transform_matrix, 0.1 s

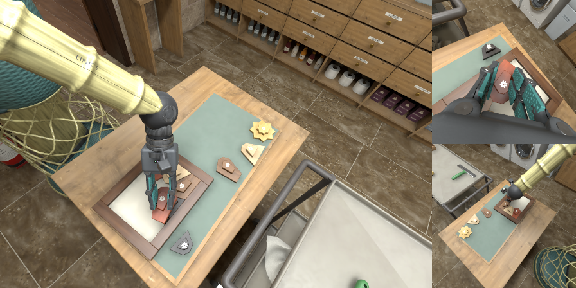R 791 -248 109, 23 -58 -78, -93 -37 0, 31. Camera 944 -376 676, -13 51 -85, 93 36 7
matrix: 0.287 -0.929 0.233 0.791 -0.726 -0.370 -0.579 -0.248 0.624 -0.003 -0.781 0.109; gripper: 0.031

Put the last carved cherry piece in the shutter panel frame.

matrix: 0.184 -0.971 0.150 0.784 -0.759 -0.237 -0.606 -0.279 0.624 -0.003 -0.781 0.101; gripper: 0.001
